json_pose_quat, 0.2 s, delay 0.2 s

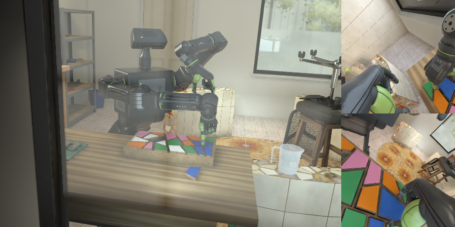R 512 15 64, 1 1 -100, -73 69 0, 35, tips 15 12 125, 15 81 126, 7 44 68, -10 41 61, -22 40 55. L 416 81 244, 1 1 -100, -74 -67 -1, 40, tips 15 -9 124, 15 -84 125, 6 -43 74, -10 -40 66, -21 -40 59. Base. Camera 1501 -879 559, -78 56 -28, 57 82 5
{"right": {"position": [0.512, 0.015, 0.064], "rotation": [0.004, -0.396, 0.918, 0.001], "gripper": 0.035, "thumb": [0.015, 0.012, 0.125], "index": [0.015, 0.081, 0.126], "middle": [0.007, 0.044, 0.068], "ring": [-0.010, 0.041, 0.061], "little": [-0.022, 0.040, 0.055]}, "left": {"position": [0.416, 0.081, 0.244], "rotation": [0.006, -0.914, 0.405, -0.003], "gripper": 0.040, "thumb": [0.015, -0.009, 0.124], "index": [0.015, -0.084, 0.125], "middle": [0.006, -0.043, 0.074], "ring": [-0.010, -0.040, 0.066], "little": [-0.021, -0.040, 0.059]}, "base": [0.000, 0.000, 0.000]}

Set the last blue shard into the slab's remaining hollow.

{"right": {"position": [0.539, -0.019, 0.087], "rotation": [0.000, -0.206, 0.979, -0.004], "gripper": 0.039, "thumb": [0.015, 0.010, 0.125], "index": [0.015, 0.084, 0.125], "middle": [0.007, 0.044, 0.073], "ring": [-0.010, 0.040, 0.064], "little": [-0.021, 0.040, 0.059]}, "left": {"gripper": 0.041, "thumb": [0.015, -0.008, 0.124], "index": [0.015, -0.085, 0.125], "ring": [-0.010, -0.041, 0.065], "little": [-0.021, -0.039, 0.059]}}
